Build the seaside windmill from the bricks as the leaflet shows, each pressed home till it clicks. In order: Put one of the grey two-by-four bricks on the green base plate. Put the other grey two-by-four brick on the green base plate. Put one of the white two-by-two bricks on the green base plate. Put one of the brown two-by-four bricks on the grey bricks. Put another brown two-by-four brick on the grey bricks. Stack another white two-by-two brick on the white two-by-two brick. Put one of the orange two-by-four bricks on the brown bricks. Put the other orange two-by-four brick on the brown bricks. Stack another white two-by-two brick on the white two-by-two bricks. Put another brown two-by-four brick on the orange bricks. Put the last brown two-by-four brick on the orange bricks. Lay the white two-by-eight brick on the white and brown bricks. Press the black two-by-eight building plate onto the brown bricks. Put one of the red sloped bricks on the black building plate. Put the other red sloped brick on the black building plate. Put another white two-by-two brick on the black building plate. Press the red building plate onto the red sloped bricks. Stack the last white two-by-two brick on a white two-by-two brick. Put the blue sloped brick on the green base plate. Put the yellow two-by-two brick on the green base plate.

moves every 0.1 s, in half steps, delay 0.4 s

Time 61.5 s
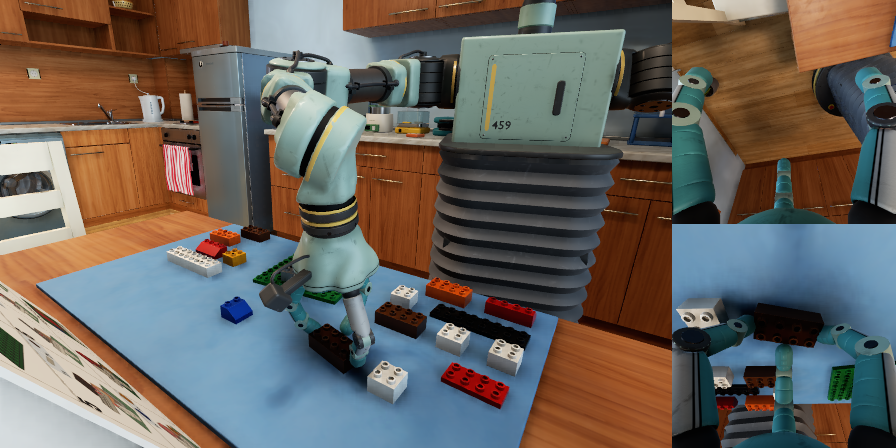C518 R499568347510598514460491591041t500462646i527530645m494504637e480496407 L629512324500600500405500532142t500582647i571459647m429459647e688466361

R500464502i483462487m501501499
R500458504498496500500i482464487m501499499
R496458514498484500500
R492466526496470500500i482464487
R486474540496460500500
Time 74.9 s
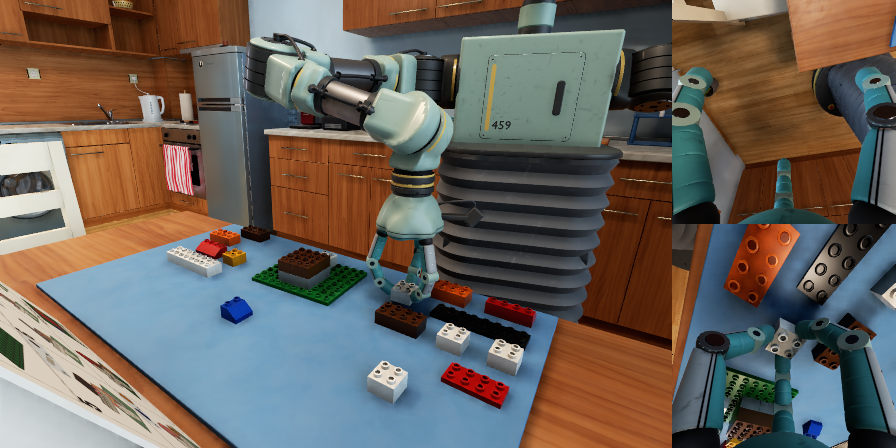C518 R523567378500600500444500417027t500481644i521510645m480510645e470486419 L629512324500600500405500532142t500582647i571459647m429459647e687466360

R417466587498496502500
R405480599498498502500
R401488601498498502500
R405494597498498502500i469487480m531486480
R413500589498496502500
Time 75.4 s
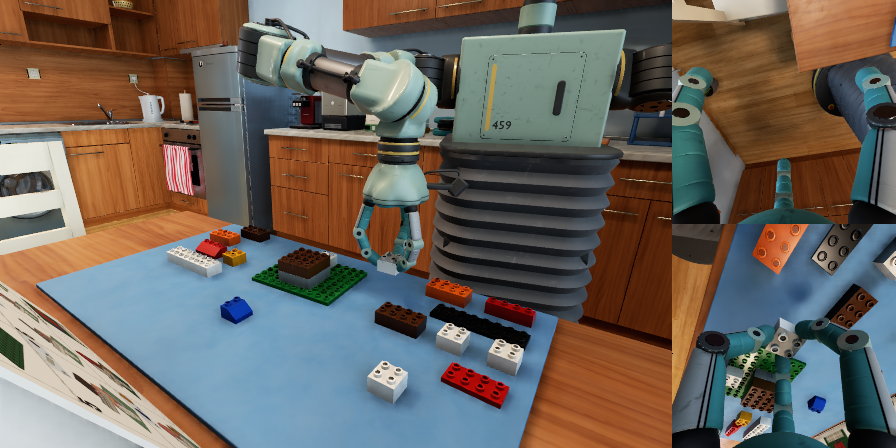C518 R514557386499600499445499417027t500481644i521510645m480510645e462480431 L629512323500600500405500532142t500582647i571459647m429459647e688466360

R433510573498496502500
R453518554498498502500
R474516530498498502500
hold
hold
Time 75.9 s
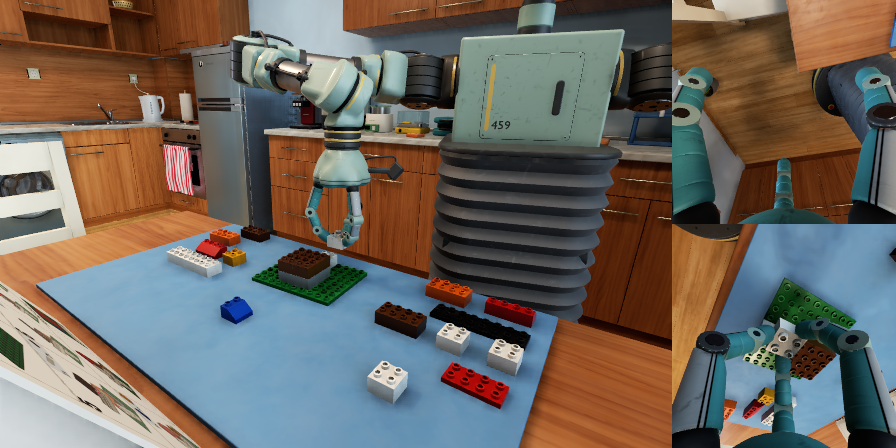C518 R495556405498600496447496415027t500482644i520510645m480510645e453481460 L628512324500600500405500532142t500582647i571459647m429459647e687466360

R502498502500500502500t500519490
R502498502
hold
hold
hold
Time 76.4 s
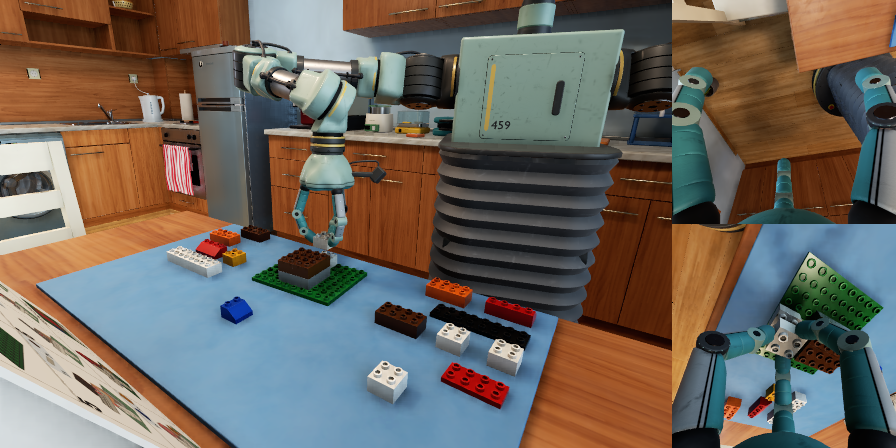C518 R491559409498600496448495415027t500482644i520510645m480510645e452483466 L628512324500600500405500532142t500582647i571459647m429459647e687466360

hold
R502498500
Rt500518490m532487480
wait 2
R502504500502500498500
R502512500
R502516500
R502516500
R500510502
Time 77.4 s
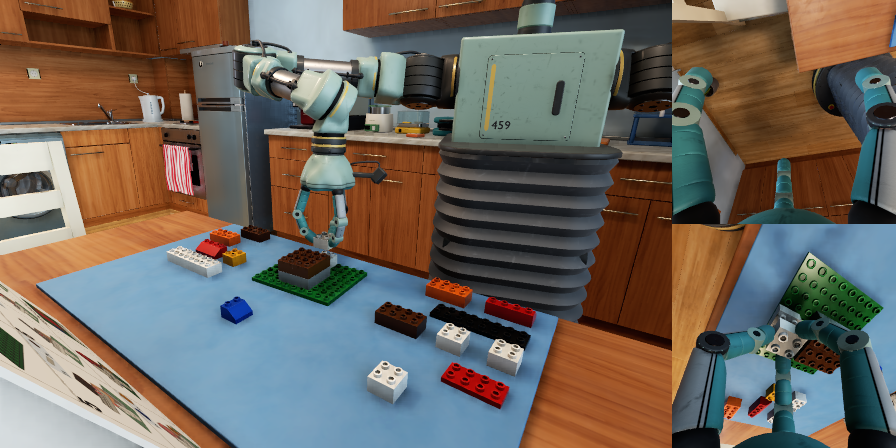C518 R492559409497600496447495415027t500482644i521510645m480510646e452483466 L628512324500600500405500532142t500582647i571459647m429459647e687466360

R500506502500502500500
hold
hold
R502500500t500518491i468487480
R502502502
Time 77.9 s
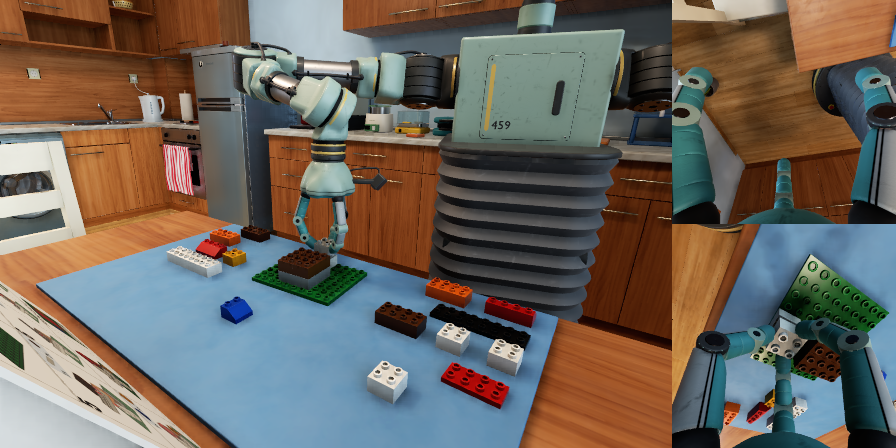C518 R492562408498600497447496415027t500482644i521510645m480510646e452484465 L628512324500600500405500532142t500582647i571459647m429459647e687466360

hold
hold
hold
R500502502
R500506502
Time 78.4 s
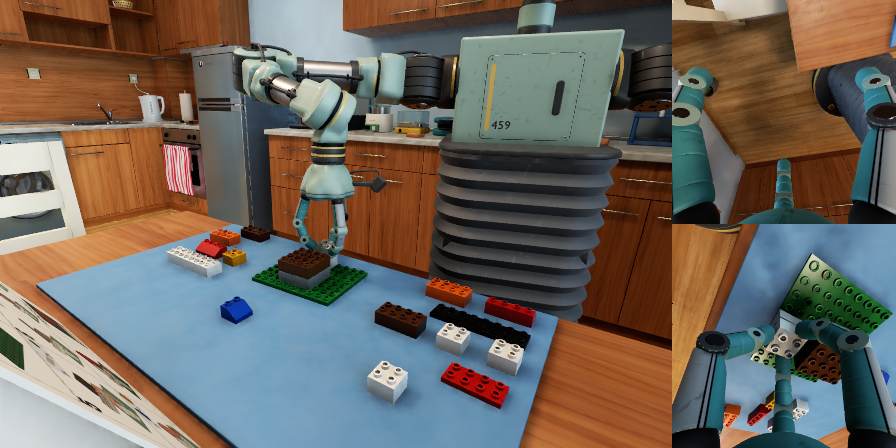C518 R492563408498600497447496415027t500482644i521510645m480510645e452485464 L628512324500600500405500532142t500582647i571459647m429459647e687466360

R500510502
R502514502
R500516502
R500518502
Rt500517491i468487479m533487479e502500488
Rt500519489i470485480m530484480
hold
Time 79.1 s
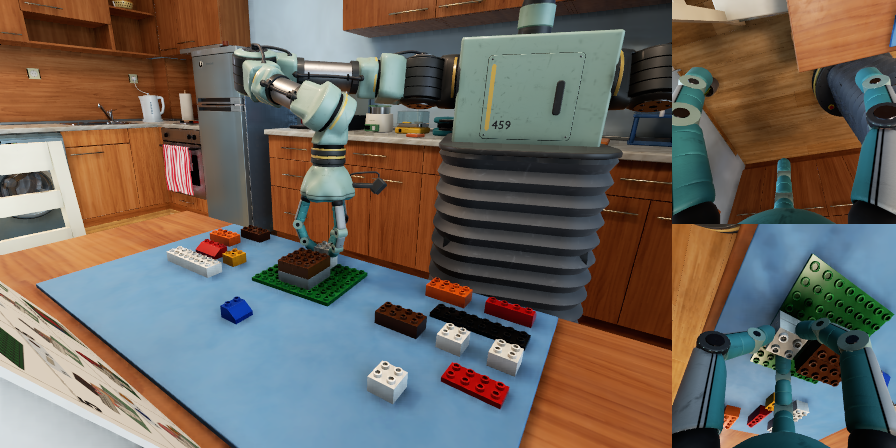C518 R492564408498600497447496415027t500482644i520510645m480511645e452485464 L629512324500600500405500532142t500582647i571459647m429459647e687466360

hold
hold
hold
R500504502
R500496502t500515493i477488487m523488487
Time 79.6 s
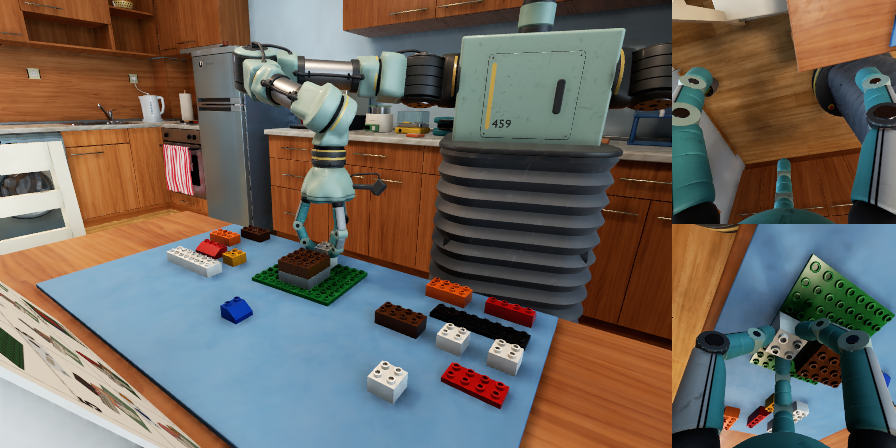C518 R492564408498600496447496415026t500482643i520510645m479510645e452484464 L629512324500600500405500532142t500582647i571459647m429459647e687466360

R500494502t500505498i492496497m509496497
Rt500499500i500501500m499500500
Rt500498500i501501500m499501500
Rt500497500i502501500m498501500
Rt500497500i502502500m497502500
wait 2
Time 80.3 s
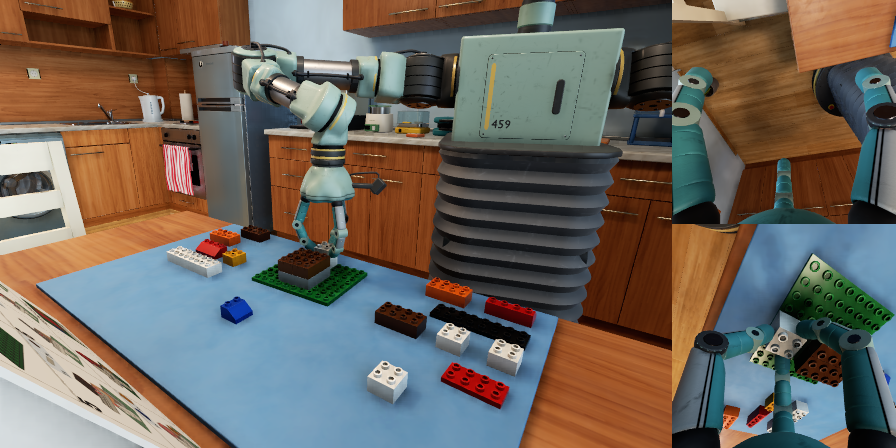C518 R492563408498600497447496415030t500480644i522510645m478511646e452484464 L628512323500600500405500532142t500582647i571459647m429459647e687465360

Rt500496501i502501500m499502500
Rt500495502i502502501m499502501
Rt500494502i502503501m499502501
Rt500495501m499502501
Ri501502500
Ri501501500m499501500
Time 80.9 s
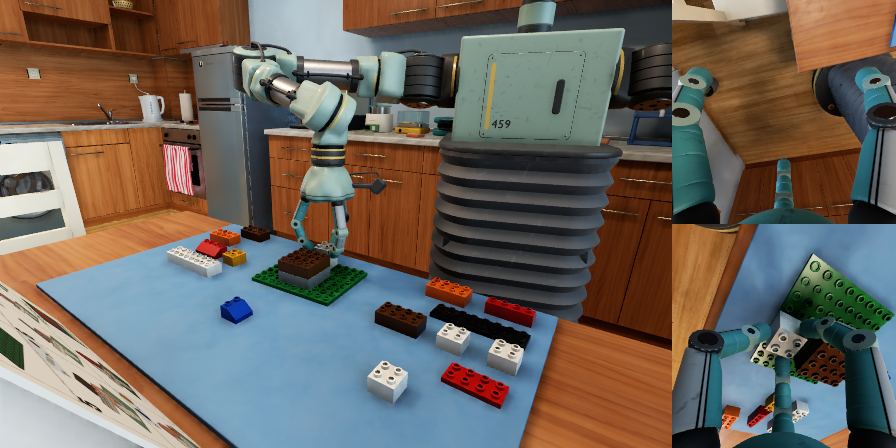C518 R492563408498600497447496415038t500475645i525513645m474513646e452484464 L628512324500600500405500532142t500582647i571459647m429459647e687465360

R502498502
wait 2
R500476502
R498454502500502500500
R490430508496514502500
R476424516492528504500t500495500i504502500m496503500
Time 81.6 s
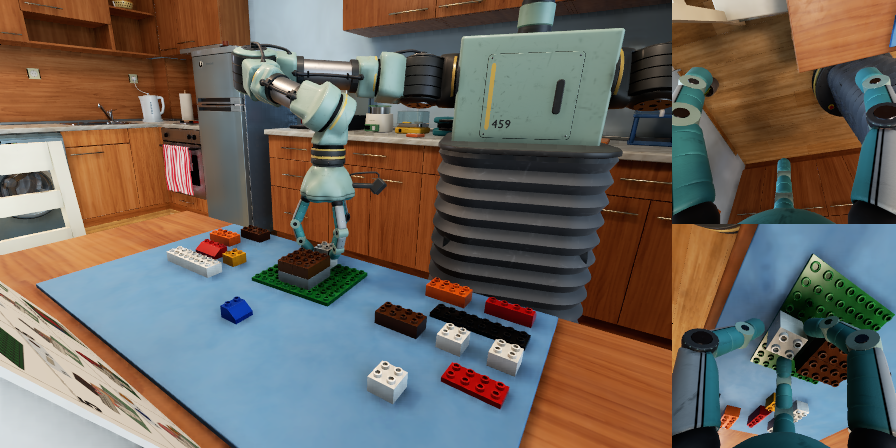C518 R492564408498600497447496415046t500469646i527516646m473515647e452484464 L628512324500600500405500532142t500582647i571459647m429459647e687465360

R446440531488540504500t500486500i512507500m489507500
R420462545488544504500t500482500i516509500m484509500
R399488555486546504500
R391504557486546504500
R391514559486546504500
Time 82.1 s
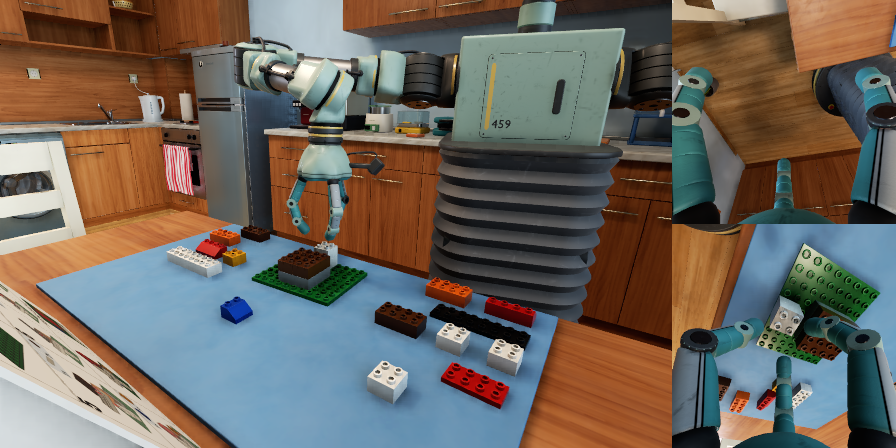C518 R488552410496600494437493423055t500464646i530518646m470518647e452481472 L629512324500600500405500532142t500582647i571459647m429459647e687465360

R391518559486546502500
R393520557484544502500
R393520557484544502500e535542588
R393520557484544500500
R395520557484544500500
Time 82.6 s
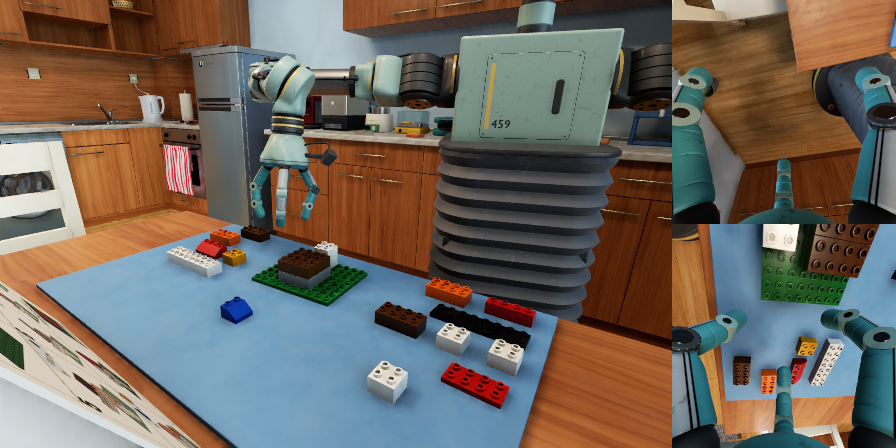C518 R466552421491599486415485449083t500451646i543525646m457525647e455490498 L628511324500600500405500532142t500582647i571459647m429459647e687465360

R399520555482544498500
R409516551482544498500
R426512541482544498500e524528536
R444508531482542498500e520528526
R468504520486530498500
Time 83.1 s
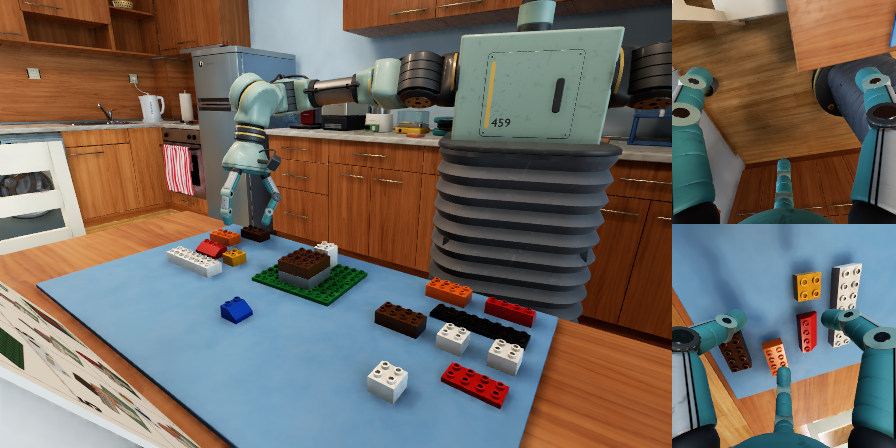C518 R443557432486597478404482480083t500451646i543525646m457525647e462498515 L628512324500600500405500532142t500582647i571459647m429459647e687465360

R486500510492516500500
hold
hold
hold
hold
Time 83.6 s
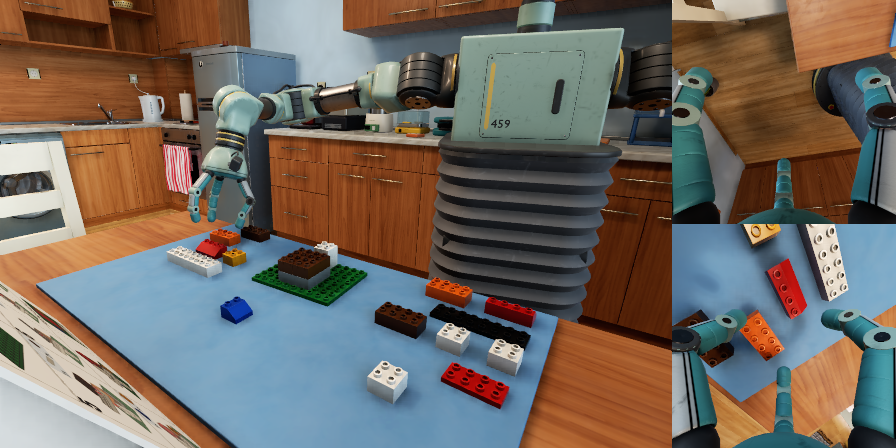C518 R431559438482594471402483507083t500451646i543525646m457525647e466503521 L628511324500600500405500532142t500582647i571459647m429459647e687465360

hold
hold
R502494500
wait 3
R502512502
R504526502
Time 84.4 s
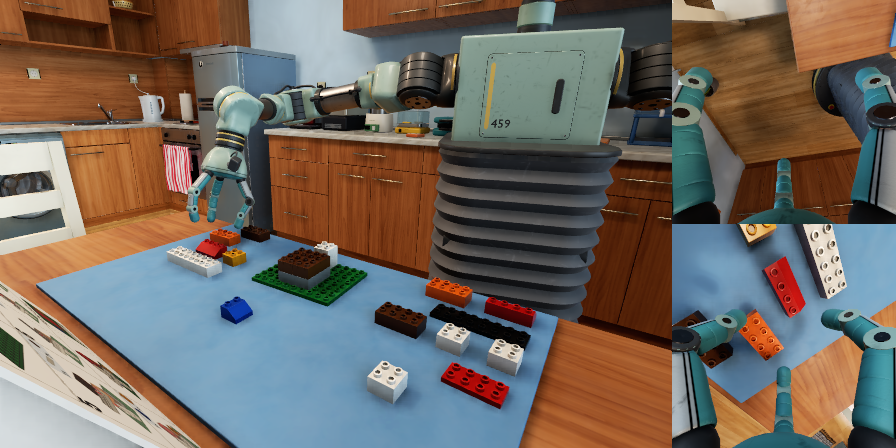C518 R431559438481594471402483507083t500451646i543525646m457525647e466503521 L628512324500600500405500532142t500582647i571459647m429459647e687465360

R504534502
R504532502
R502526502
R502520502
hold
hold
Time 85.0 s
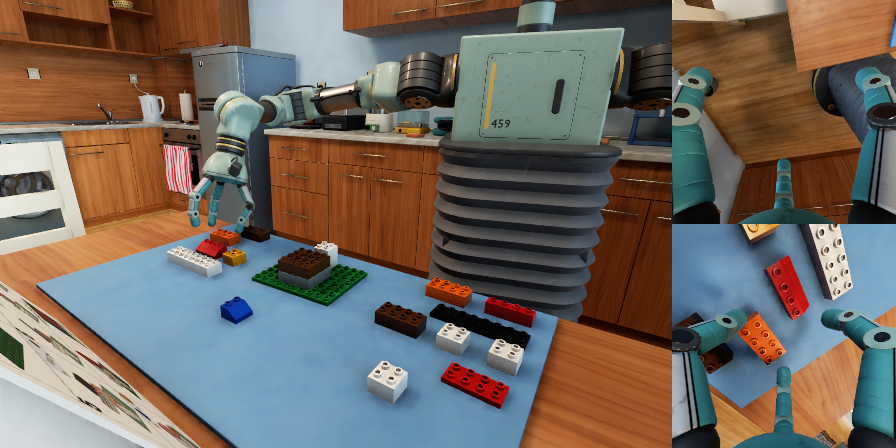C518 R431564438481594471402483507083t500451646i543525646m457525647e466504521 L628512324500600500405500532142t500582647i571459647m429459647e687465360

hold
hold
Rt500509500i493496500m507496500
Rt500512500i490494500m510494500
Rt500512500i490494500m510494500
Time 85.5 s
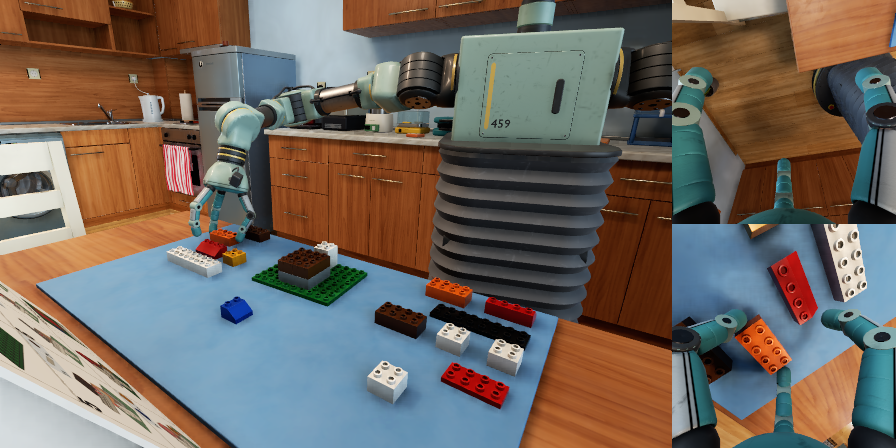C518 R431567438481594471402483507083t500451646i543525646m457525647e466504521 L628512324500600500405500532142t500582647i571459647m429459647e687465360

Rt500499500i490494500m499500500
Ri490494500
Rt500506499i495497499m507494498
Rt500518497i486492495m520488495
Rt500526493i478488489m531482489
Rt500526492i478487489m530479488
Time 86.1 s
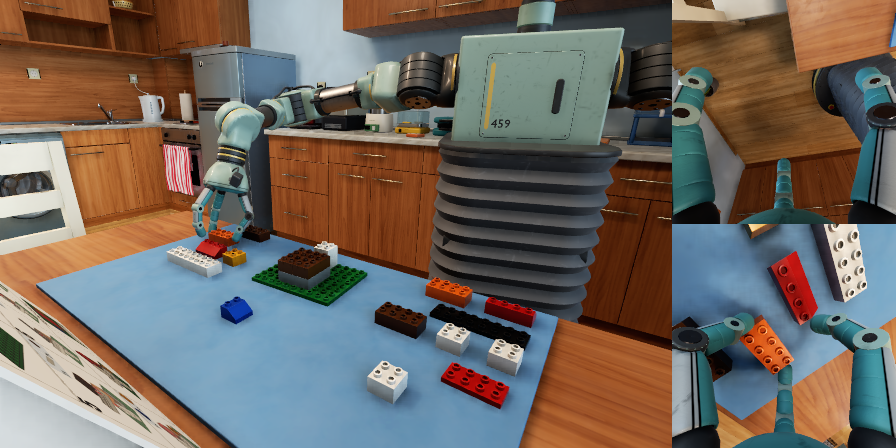C518 R431567438481594471402483507067t500456647i530517646m460524647e466504521 L628512324500600500405500532142t500582647i571459647m429459647e687465360

Rt500528491i483490491m529473487
Ri493496497m522468488
Ri498499500m518466488
Ri501501502m517464488
Rt500527491i501502502m516463488
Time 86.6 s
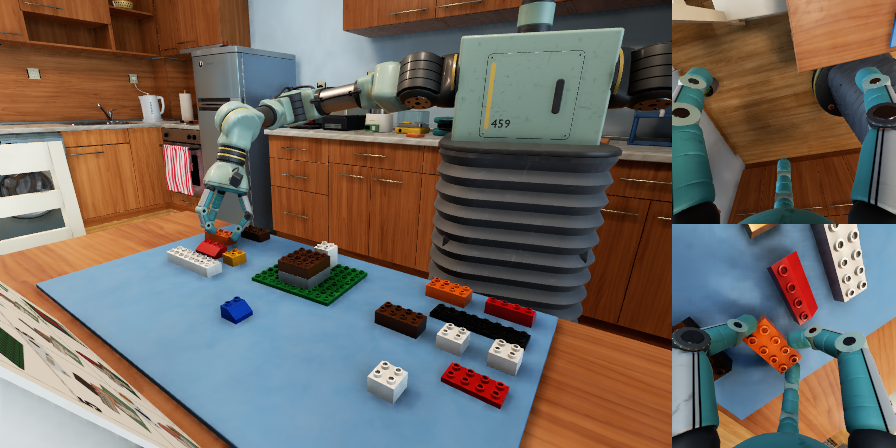C518 R431567438481594471402483507041t500462646i506503636m474530645e466504521 L628512324500600500405500532142t500582647i571459647m429459647e687465360

Ri500500501
R502488500e498504496
R502476500e498502496
R502464500i500499499m517463487e498498498
R506456498e496492496
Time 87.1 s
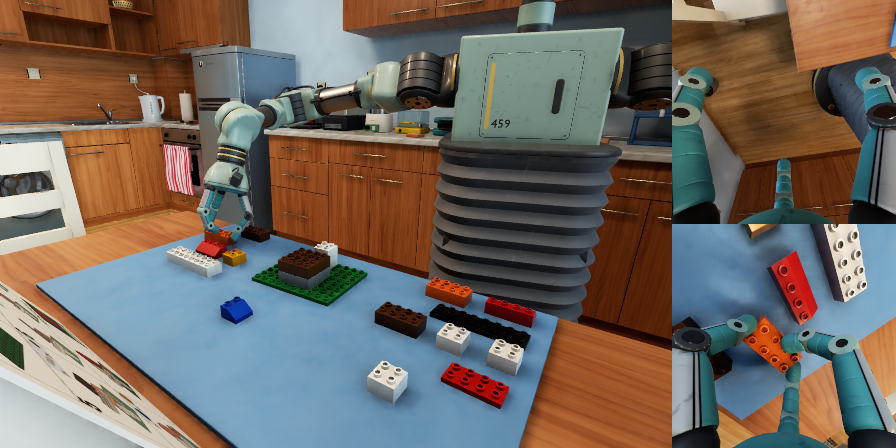C518 R431567438481594471402483507040t500461646i505503637m472528645e466504521 L628512324500600500405500532142t500582647i571459647m429459647e687465360

R528454480e490488488
R552456457t501528490m517463487e480484472
R579462433e470478456
R595468421e463468440
R603470415e457460424
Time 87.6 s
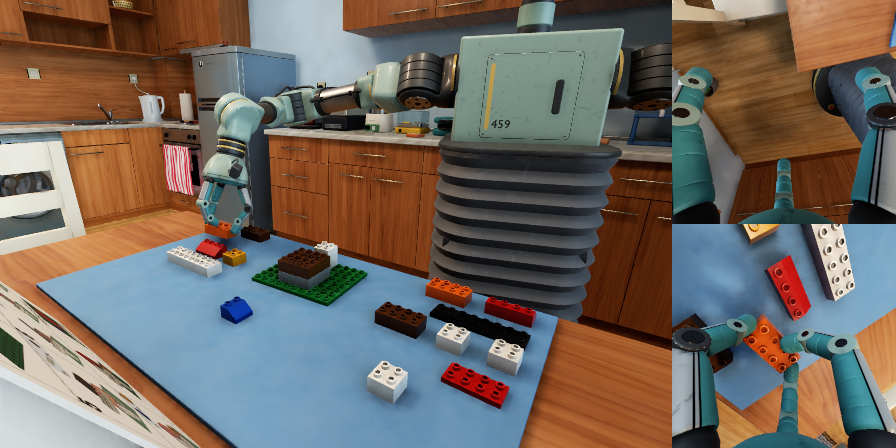C518 R432561437481594471402483508040t500461646i504502636m470527646e466503521 L628512324500600500405500532142t500582647i571459647m429459647e687466360

R605472413e453446410
R605474413
R607476411
R607478411500498498500
R605478413
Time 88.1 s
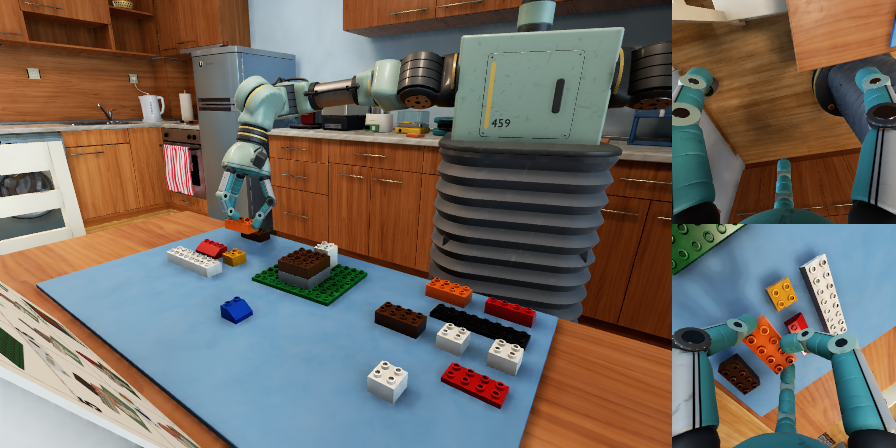C518 R451555421481594471402482508042t500461646i504502636m466525647e459497509 L628512324500600500405500532142t500582647i571459647m429459647e687465360

R601480417
R595486423
R577498439
R554510457
R530510476
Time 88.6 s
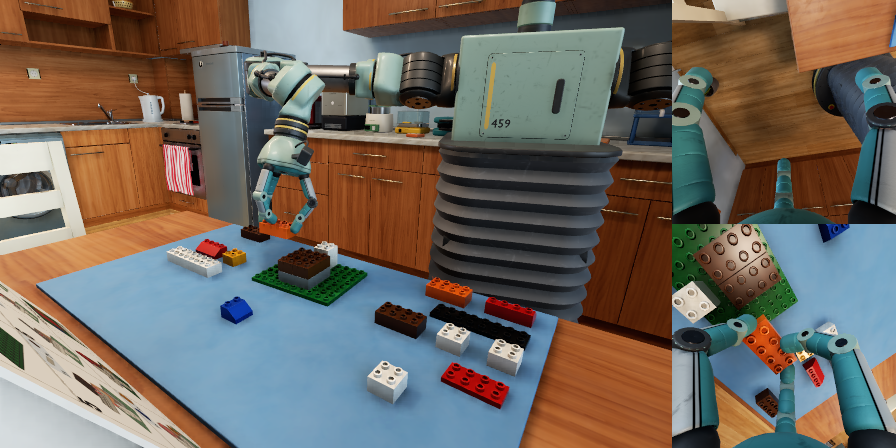C518 R470551405482594471402483507042t500461646i504502636m466525647e453486488 L628512324500600500405500532142t500582647i571459647m429459647e687465360

hold
hold
hold
hold
hold
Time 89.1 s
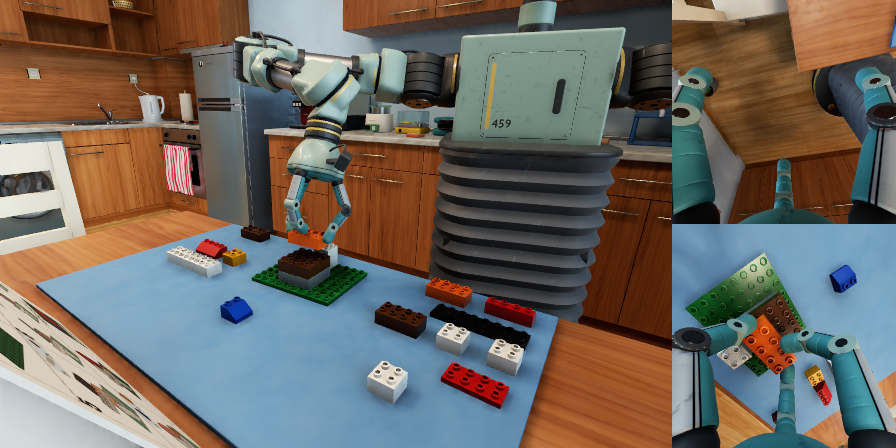C518 R484552394482594472402483507042t500461646i504502636m466525647e452479465 L629512324500600500405500532142t500582647i571459647m429459647e687465360

hold
R500498502
hold
Rt501528490i500501500m521465487
R500498502
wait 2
R500506502502502498500
R502512502504502498500
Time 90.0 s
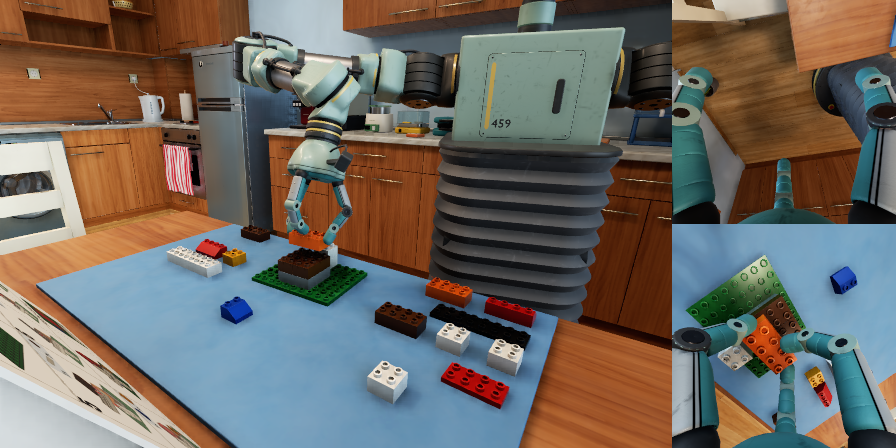C518 R483552394482594471402483507042t500461646i504502636m465525647e452479465 L628512324500600500405500532142t500582647i571459647m429459647e687465360

R502516502504502498500
R502514502
R502510502
hold
R500502502t501528490m525467486
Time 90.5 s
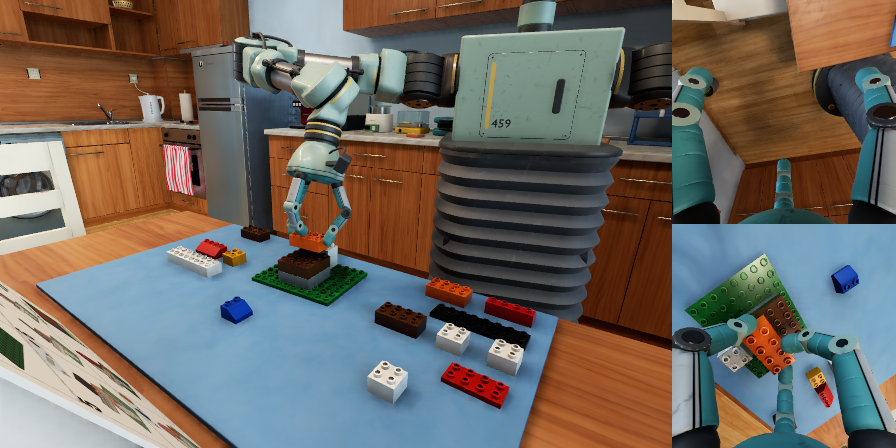C518 R483553394483594472402484507043t500461646i504503636m463524647e452480465 L628512324500600500405500532142t500582647i571459647m429459647e687465360

hold
R500500500
R500502500
hold
hold
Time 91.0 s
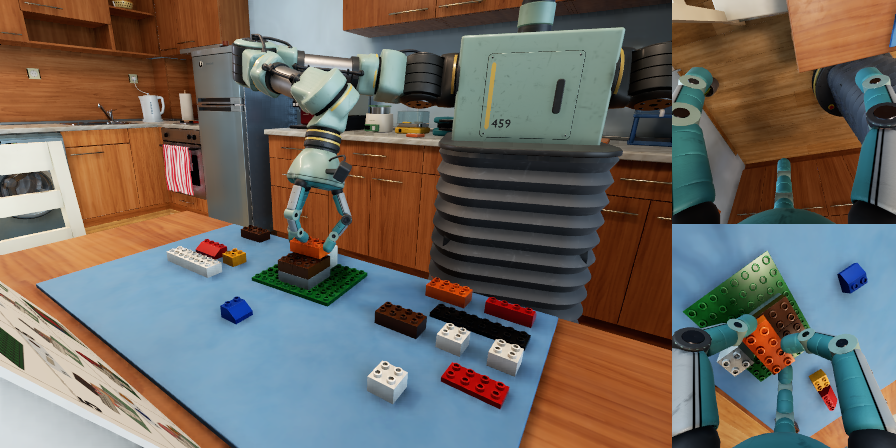C518 R483555394483595473402484507043t500461646i504503636m463524647e452480464 L628512324500600500405500532142t500582647i571459647m429459647e687465360

R500498502
R500494502
R502494500500498498500
hold
R502496500500496500500
R502498500
R502500500
hold
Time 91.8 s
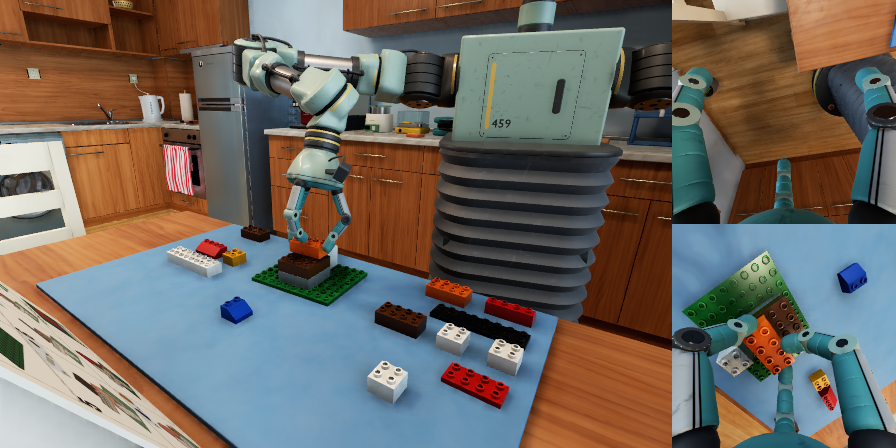C518 R483555394483595474401485507043t500462646i504503636m463524647e452480464 L628512323500600500405500532142t500582647i571459647m429459647e687465360

R502502502
hold
hold
R500500502
hold
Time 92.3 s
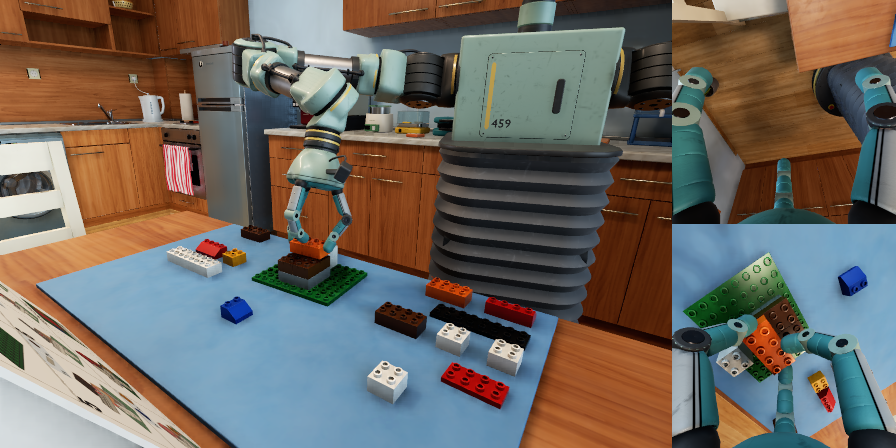C518 R483555394483595473401484505043t500462646i504503636m463524647e452481464 L628512324500600500405500532142t500582647i571459647m429459647e687465360

hold
R500502502
R500506502
R500510502
R500516502
R500520502
R500524502
R498526502t500526492m535476486
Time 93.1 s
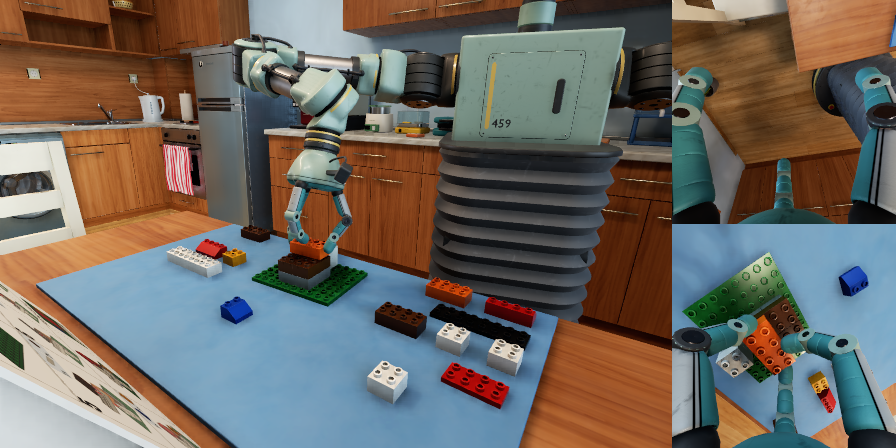C518 R484556394483595473401484505043t500462646i504503636m463524647e452481463 L629512324500600500405500532142t500582647i571459647m429459647e687465360

R498528502
hold
hold
hold
R496508504
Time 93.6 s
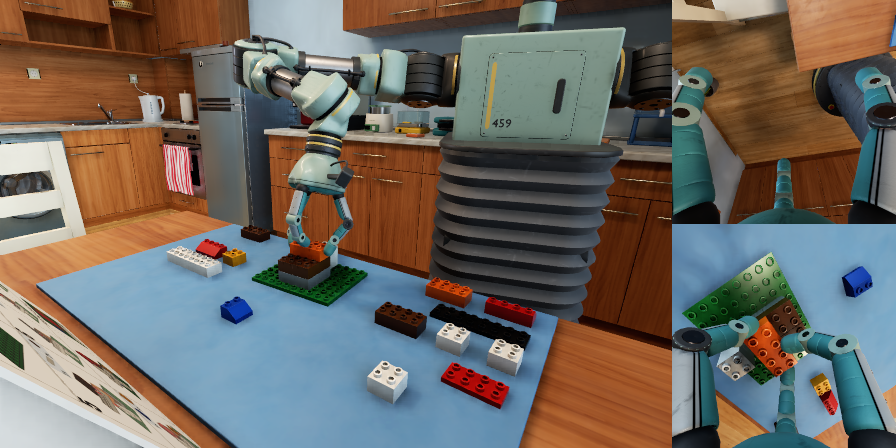C518 R484557394483595474401484506040t500466645i504503636m467531646e452481462 L629512324500600500405500532142t500582647i571459647m429459647e687465360

R496496504t500516495m526479491
R496494504t500505499m508491499
Rt500499500i500501500m499500500
R500496504t500498500i502501500m496499500
Rt500497500i503502501m496500500
Rt500496500i504502501m496501500
